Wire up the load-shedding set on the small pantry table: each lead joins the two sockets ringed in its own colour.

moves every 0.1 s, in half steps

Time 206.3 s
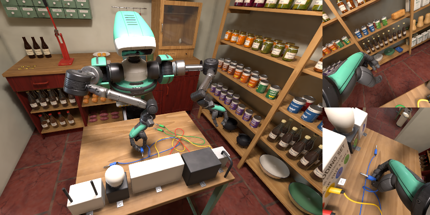C534 R484645374527595483404525484007t515536624i524559625m507557625r490542556l478542551e416571392 L590635413523594475405517474023t515473625i524434626m506434625r490460566l479461559e585581496

R521520446536486492500
R513512452527494493500
R509506464517498496500
R506502481
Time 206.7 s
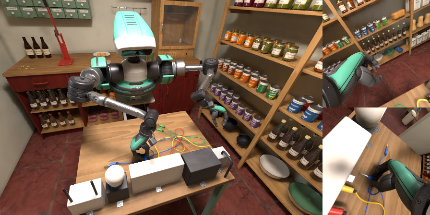C534 R489649365532594508408533481007t515536624i524559625m507557625r490542556l478542551e418577391 L590635413523594475405517474023t515473625i524434626m506434625r490460566l479461559e585581496

hold
hold
hold
R501498492497496500500
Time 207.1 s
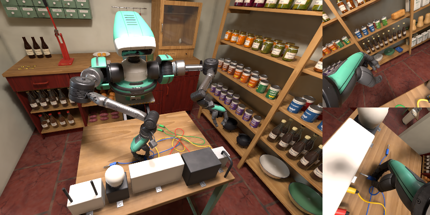C534 R490649364533594508408533481007t515536624i524559625m507557625r490542556l478542551e419578391 L590635413523594475405517474023t515473625i524434626m506434625r490460566l479461559e585581496

R504498485496492498500
R506498481496492498500
R506500484499494498500
R506500484
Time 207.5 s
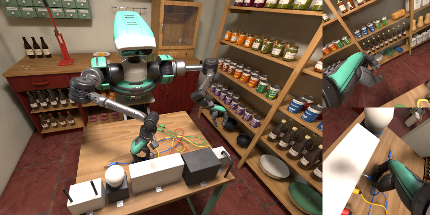C534 R491649360533594508409534476007t515536624i524559625m507557625r490542556l478542551e420578391 L590635413523594475405517474023t515473625i524434626m506434625r490460566l479461559e585581496

R505498487
R504498492
hold
hold
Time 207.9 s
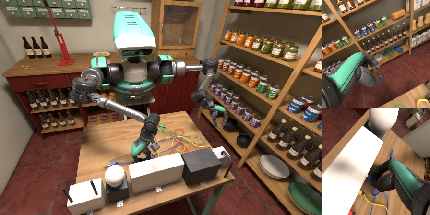C534 R491649359533594508409534476007t515536624i524559625m507557625r490542556l478542551e421579391 L590635413523594475405517474023t515473625i524434626m506434625r490460566l479461559e585581496

hold
R503498490t501518494i498492497m499492496r499501500
R507496483t502519493m499491496
R511498478
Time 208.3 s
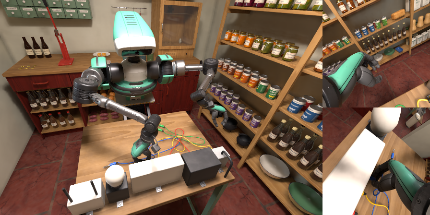C534 R492649357533594509409534476006t515537624i523559625m506557625r489543556l478542551e422579392 L590635413523594475405517474023t515473625i524434626m506434625r490460566l479461559e585581496

R510498479i499491497
R505498482
hold
hold
R502500496t502514496i499493498m500493497
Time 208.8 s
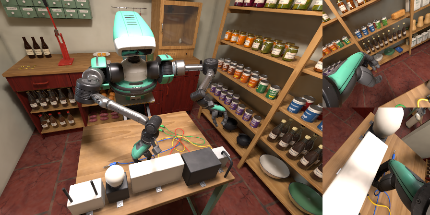C534 R493649355533594509409534476006t514537624i524559625m506557625r489543556l478542551e424580392 L590635413523594475405517474023t515473625i524434626m506434625r490460566l479461559e585581496

R501500502497502500500t501505499i499498499m500498499
R501504504493502497500t500499500i500501500m500501500e493486500
R499508506488504496500t500499500i500501500m500501500
R499508506488504496500t500498500i500502500m500502500
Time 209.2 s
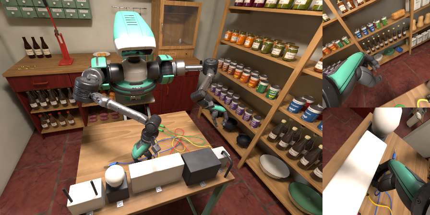C534 R493650355534594504409534476009t515535625i524561626m506559626r489543556l478542551e423578392 L590635413523594475405517474023t515473625i524434626m506434625r490460566l479461559e585582496

R499508506492504499500t501508498i499496499m500496498r501497510l501497509
Rt503524491i498488496m500488495r501498507l501498507
R500502497t505536483i497481493m499482491r500499503l501499503
Rt505538480i497481492m499482490r500500497l501501498
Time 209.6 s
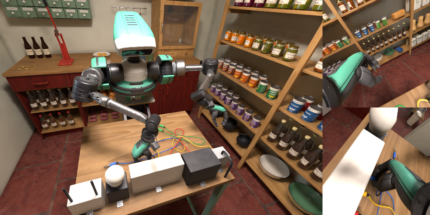C534 R493650356535594500409534476007t514537624i524559625m506557625r490541563l479540557e422577392 L590635413523594475405517474023t515473625i524434626m506434625r490460566l479461559e585582496

Rt506539478i496480491m499481489r500500497
Rt507541476i496479491m501480489r500500497l500501498
Rt507541476l500500498
R503500493499500498500i496478490r500501497l500500498
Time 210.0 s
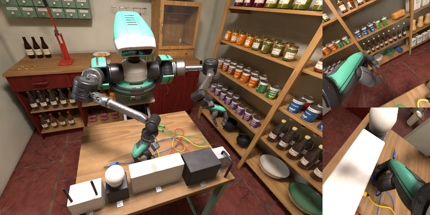C534 R493651356535594500409534476005t515538624i528558625m507557625r490541559l479541554e422578392 L590635413523594475405517474023t515473625i524434626m506434625r490460566l479461559e585582496

R507498485t506542475m497479488l500501498
R511496480
R513496476i492479491m497478488r499501498l500501499
R514496471
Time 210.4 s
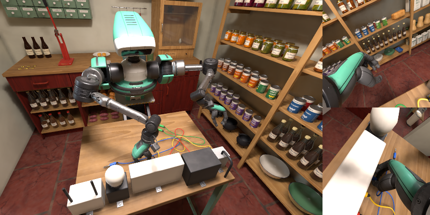C534 R493650354535594500409534477005t514538624i529558625m507557625r490542557l478542552e424578392 L590634413524594474405517474023t515473625i524434626m506434625r490460566l479461559e585582496

R514498471
R512498479
hold
R509498484
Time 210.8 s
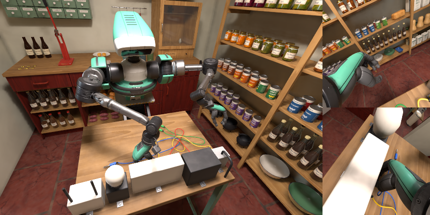C534 R494650352535594500409534477005t513538624i531558625m507557625r490542556l478542551e426579392 L590634413524594474405517474023t515473625i524434626m506434625r490460566l479461559e585582496

hold
R508498487t508541477i489480491m498479488r500501500l500500499
R503500498t507538480i490482493m498480490
R497502510t507536482m499481490
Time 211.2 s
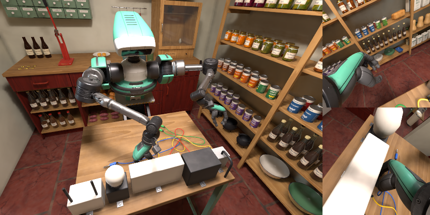C534 R494650352535594500409534477006t513538624i521560626m506558626r490543556l478542551e425579392 L590634413523594475405517474023t515473625i524434626m506434625r490460566l479461559e585582496

R495502511t506534483i499480492m499482491
Rt505533484i497481492
Ri496482492m503484491
Rt504532485i496482493m505485492
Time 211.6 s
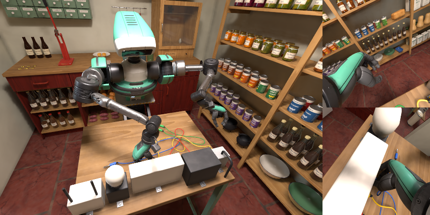C534 R494650353536593499409535476005t516538624i526560626m501556626r490543556l478542551e423578392 L590635413523594475405517474023t515473625i524434626m506434625r490460566l479461559e585582496

Ri495483493
Rt503531485
Rt503530486
R498500501t501521491i497488495m501489494r500499502l500499501
R499500498t500504497i498498498m502500497r500498506l501498505
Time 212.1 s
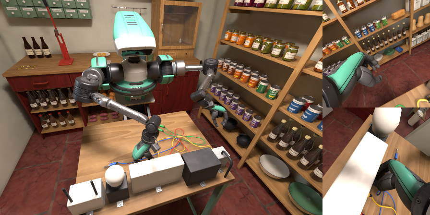C534 R494650353536593499409535476006t516538624i525560626m504557626r490542557l478541551e423578392 L590635413523594475405517474023t515473625i524434626m506434625r490460566l479461559e585582496

Rt499491500i499505499m502508499l501497506
Rt499489500i499505499m501509499r500499507l501499505
R498500501t499489500i499506500m501508500
R498498501t499495500i500503500m500503500r500499503l501500502
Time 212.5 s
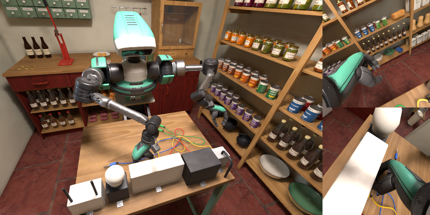C534 R494650353536593499409534476022t515528624i524565625m506566625r490541564l478539557e423578392 L590635413523594475405517474023t515473625i524434626m506434625r490460566l479461559e585582496

R492484506t500499500i500501500r500500502l500500502
R483468514500502500500i500499500
R473454528501506502500l500500502
R465450541504512502500
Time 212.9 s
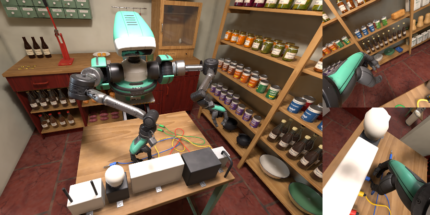C534 R490644357535594499408534479024t515527624i524566625m506566625r490541566l478539559e419575392 L590635413523594475405517474023t515473625i524434626m506434625r490460566l479461559e585582496

R457452554505522504500
R449458560507536507500
R447472547507552507500
R445488526506564508500
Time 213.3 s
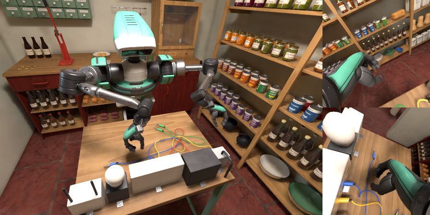C534 R480637367531595493405531506024t515527624i524566625m506566625r490541566l478539560e411570392 L590635413523594475405517474023t515473625i524434626m506434625r490460566l479461559e585582496

R449504507506570508500
R452510497505574507500
R454516490503574505500
R455518488504574502500e476510497
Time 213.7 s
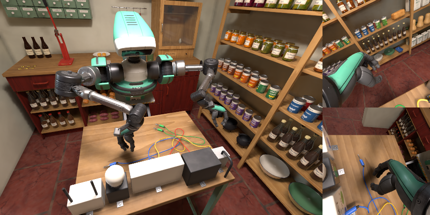C534 R469639365520596482420526553024t515527624i524566625m506566625r490541566l478539560e406572392 L590635413523594475405517474023t515473625i524434626m506434625r490460566l479461559e585582496

R454522486506572501500
R455522488507572500500
R458522488508566501500
R463520489508558501500
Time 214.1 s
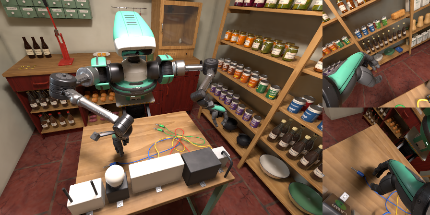C534 R460644363509597480454522586024t515527624i524566625m506566625r490541566l478539560e400575391 L590635413523594475405517474023t515473625i524434626m506434625r490460566l479461559e585581496

R471516491507544500500
R481512494504530499500
hold
R497502500500504500500
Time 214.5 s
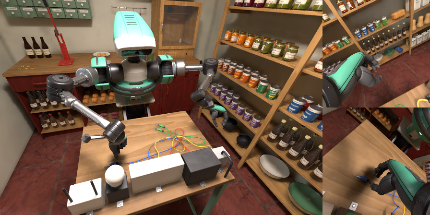C534 R457646362506598481471520594024t515527624i524566625m506566625r490541566l478539560e396577391 L590635413523594475405517474023t515473625i524434626m506434625r490460566l479461559e585581496

hold
hold
R498508497506498505500
R493518490513496508500
R490530485519496513500
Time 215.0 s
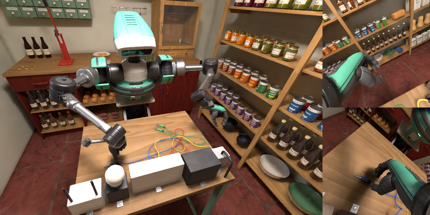C534 R456648361503599485469515594024t515527624i524566625m506566625r490541566l478539560e399579391 L590635413523594475405517474023t515473625i524434626m506434625r490460566l479461559e585581496

R489536484520496515500
R492538489515496511500
R497534495t500502500i500499500m500498500
R497526500501498502500t500504500i500496500m500496500
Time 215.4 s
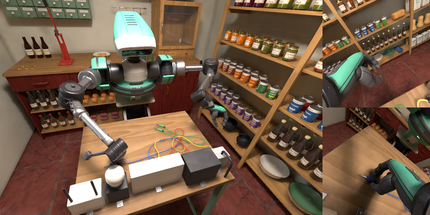C534 R454655359496600496466503594023t515528624i524566625m506566625r490541566l478539560e407585389 L590635413523594475405517474023t515473625i524434626m506434625r490460566l479461559e585581496

R498520501
R500512500t500504500i500496500m500496500
Rt500503500i500496500m500496500
Rt500503500i500496500
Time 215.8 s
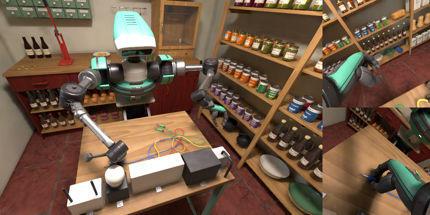C534 R454658359496600496466502594014t515532624i524561625m506561625r490541566l478539560e407586389 L590635413523594475405517474023t515473625i524434626m506434625r490460566l479461559e585581496

Rt500503500i500496500m500496500
Rt500503500i500496500m500496500
Rt500499500i500501500
Rt500502499i500499499m500501500
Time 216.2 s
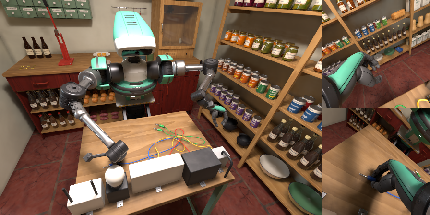C534 R454658359496600496466503594011t515532625i524559625m506557625r490541566l478539560e407586389 L590635413523594475405517474023t515473625i524434626m506434625r490460566l479461559e585581496

Rt501508498i499497499m500499499r500500498l501500498
Rt501514496i499493498m500497498r500500497l501500497
Rt501514496m500495498
R498496501i499492498m500494498r500500497l501500497
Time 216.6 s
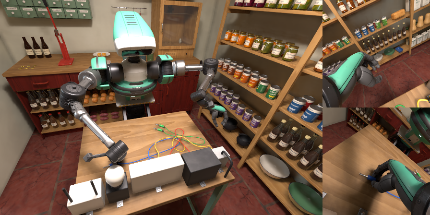C534 R454658359496600496466503594008t515535624i524558625m506558625r490540563l479539557e407586389 L590635413523594475405517474023t515473625i524434626m506434625r490460566l479461559e585581496

R498482501r500500497
R498464504l501501498
R492444510498492497500i498493497r500500497l500500498
R483436517492480496500e461450508
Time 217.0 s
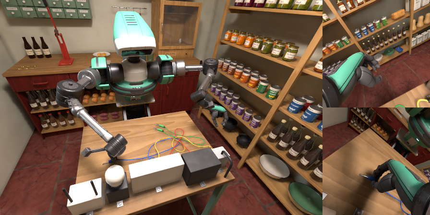C534 R453650360497600494463504593007t515535624i524557625m507557625r490540560l479539554e405583390 L590635413523594475405517474023t515473625i524434626m506434625r490460566l479461559e585581496

R471446515485462493500t502513496r500501497l500500498
R464466508477446492500
R460482501474436491500
R458486495474434494500r500501498l500501499
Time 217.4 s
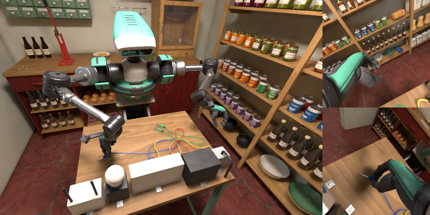C534 R446643361508597479431521570007t515535624i524558625m507557625r490541558l479540553e392574393 L590635413523594475405517474023t515473625i524434626m506434625r490460566l479461559e585581496

R455492495476432500500
R455496495478432503500
R454502493482432505500r500501499l500501499
R452504490485432506500e437496529
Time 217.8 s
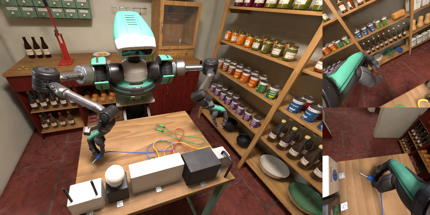C534 R437642359519594472407527526007t515535624i524558625m506557625r490542557l478541551e379571398 L590635413523594475405517474023t515473625i524434626m506434625r490460566l479461559e585581496

R450510488489432508500e437500532
R454512483493434507500e438504534
R465516468507442503500
R478520454522452497500
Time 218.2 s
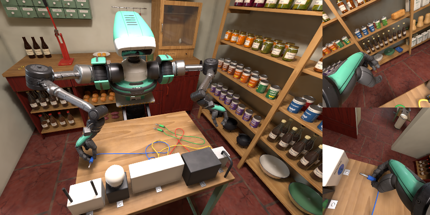C534 R430644355527594478404525487007t515535624i524558625m506557625r490543556l478541551e368572404 L590635413523594475405517474023t515473625i524434626m506434625r490460566l479461559e585582496

R494524446534470493500
R507520444537484494500
R514512451528494495500
R514506464515498497500
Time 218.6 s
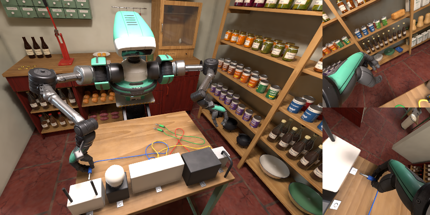C534 R430649346532594505408533480007t515535624i524558625m506557625r490543556l478541551e373575400 L590635413523594475405517474023t515473625i524434626m506434625r490460566l479461559e585582496

R508502480
hold
R498498501500500500500
hold
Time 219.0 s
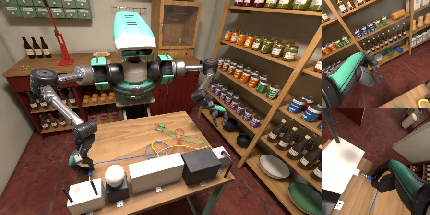C534 R431649343533594507408534481007t515535624i524558625m506557625r490543556l478541551e375575399 L590635413523594475405517474023t515473625i524434626m506434625r490460566l479461559e585582496

hold
R501500492500498500500
R506500484498494501500
R508500480
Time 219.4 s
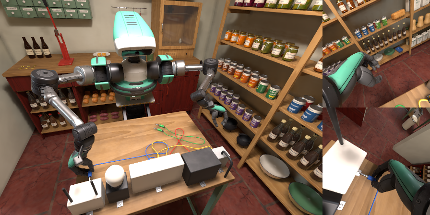C534 R432649341532594508408533478007t515535624i524558625m506557625r490543556l478541551e376575398 L590635413523594475405517474023t515473625i524434626m506434625r490460566l479461559e585582496

R506500481
R505500482499498498500
R504498485
R503498490
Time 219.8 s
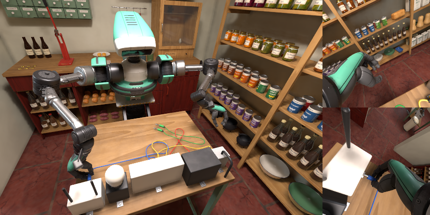C534 R433649338533594508409534477007t516535624i524558625m506557625r490543556l478541551e379576397 L590635413523594475405517474023t515473625i524434626m506434625r490460566l479461559e585582496

hold
hold
hold
R504498492t500516495i499491497m499494497
R509496484t500516494
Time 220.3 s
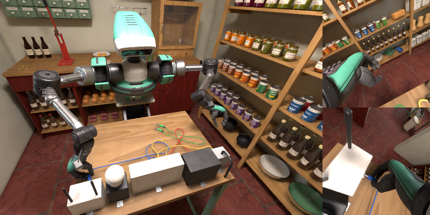C534 R433649337533594508409534477007t516535624i524558625m506557625r490543556l478541551e380576396 L590635413523594475405517474023t515473625i524434626m506434625r490460566l479461559e585582496

R511498478t500517494i498489496m499492496
R510498476t501517494
R507498483
hold
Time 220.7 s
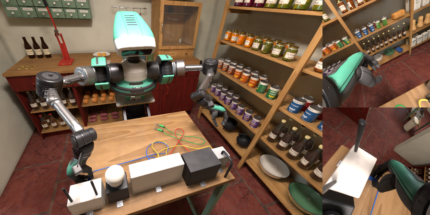C534 R435649334533594509409534477006t514536624i524558625m505556625r490543556l478541551e383576395 L590635413523594475405517474023t515473625i524434626m506434625r490460566l479461559e585582496

hold
R503498498t501508497i499494498m500496498
R501498502t500499500i500499500m500499500
R501502504493502497500i500501500m500501500
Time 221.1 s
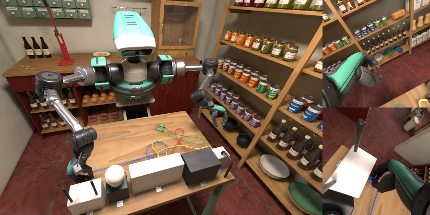C534 R435649334533594508409534477008t514535624i524559626m505557625r490543556l478541551e383576395 L590635413523594475405517474023t515473625i524434626m506434625r490460566l479461559e585582496

R500506507488502496500t500499500i500502500m500502500
R501508509488502496500t500498500i500502500m500502500
R502506506490502497500t502507498i499495498m501497499r500498509l501498508
Rt503523491i498486495m500489495r500498507l501498506
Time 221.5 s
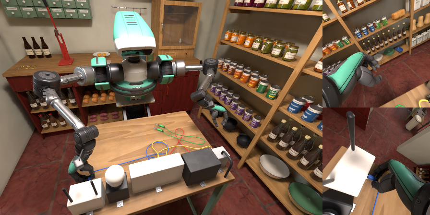C534 R435650335535594500409534476009t514535624i524560625m506558625r490541560l479540555e379576396 L590635413523594475405517474023t515473625i524434626m506434625r490460566l479461559e585582496

R502500499t506537482i496479492m499482491r500499503l500499503
Rt506540477i496477490m499481489r500500497l500500498
Rt507539478
R498500501m504483491r500500497l501501498
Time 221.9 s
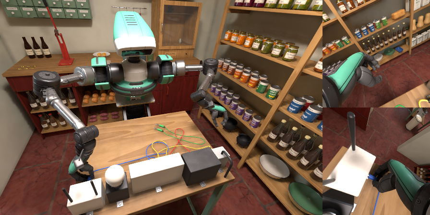C534 R435650335535594500409534476005t513537623i521559625m504556624r490541560l479539555e379576397 L590635413523594475405517474023t515473625i524434626m506434625r490460566l479461559e585582496

Rm502482490r500501497l501501498
R501498494t507539478m501482490l501501498
R505498489
R509498484i499477490r499501498l500501498
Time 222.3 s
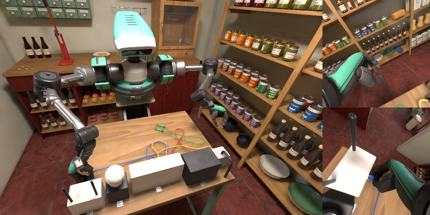C534 R435650334535594500409534476005t512538623i520559625m505556625r491542558l479541552e380577396 L590635413523594475405517474023t515473625i524434626m506434625r490460566l479461559e585582496

R510496479e520494493
R512496475i499476489m500480488
R510496473
R510496479
